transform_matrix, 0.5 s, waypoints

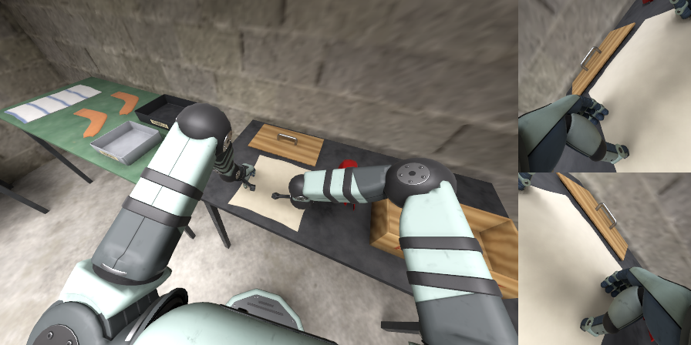R 540 -43 15, 9 -2 -100, 98 -17 9, 56, tips 12 3 104, 18 72 105, 3 72 105, -10 73 102. L 574 179 15, 8 -1 -100, -98 17 -8, 56, tips 13 -4 104, 18 -72 105, 3 -72 105, -10 -73 102. Base. Camera 128 20 622, 63 16 -76, 25 -97 0
right matrix: 0.169 0.982 0.086 0.540 0.986 -0.168 -0.024 -0.043 -0.009 0.089 -0.996 0.015; gripper: 0.056; thumb: 0.012 0.003 0.104; index: 0.018 0.072 0.105; middle: 0.003 0.072 0.105; ring: -0.010 0.073 0.102
left matrix: -0.168 -0.983 0.078 0.574 -0.986 0.167 -0.012 0.179 -0.002 -0.079 -0.997 0.015; gripper: 0.056; thumb: 0.013 -0.004 0.104; index: 0.018 -0.072 0.105; middle: 0.003 -0.072 0.105; ring: -0.010 -0.073 0.102
base: 0.000 0.000 0.000

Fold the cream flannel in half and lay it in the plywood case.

right matrix: 0.170 0.981 0.091 0.568 0.985 -0.169 -0.026 -0.048 -0.011 0.094 -0.996 0.014; gripper: 0.041; thumb: 0.014 0.010 0.104; index: 0.018 0.073 0.105; middle: 0.003 0.073 0.105
left matrix: -0.177 -0.981 0.081 0.602 -0.984 0.177 -0.011 0.173 -0.003 -0.082 -0.997 0.014; gripper: 0.041; thumb: 0.012 -0.009 0.104; index: 0.018 -0.073 0.105; middle: 0.003 -0.073 0.105
